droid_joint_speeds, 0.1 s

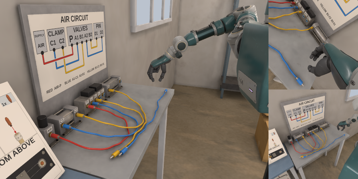R joints 58 113 -80 117 83 -27 4, 369 -480 85, 5 -9 -99, 100 9 4, 22, tips 15 28 124, 24 66 125, 7 66 125, -10 40 66, -22 39 60. Torso joints 720. Base. Camera 356 611 454, 12 -92 -37, -99 -12 0

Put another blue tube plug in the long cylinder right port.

[0.07, 0.19, -0.22, 0.19, -0.85, -0.15, 1.26, 0.77, 0.000, 0.000, 0.000, 0.000, 0.000, 0.000, 0.000, 0.000, 0.000, 0.000, 0.000, 0.000, 0.000, 0.000, 0.000, -0.004, 0.000, 0.000, 0.00]
